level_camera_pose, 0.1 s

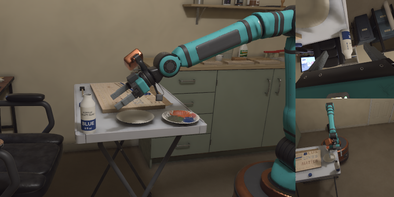R -104 303 941, -79 58 -19, 24 0 -97, 110. Camera 413, 1 30 96, 100 -3 0
R474576485421558481524500403110

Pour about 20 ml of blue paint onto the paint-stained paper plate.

R470578484
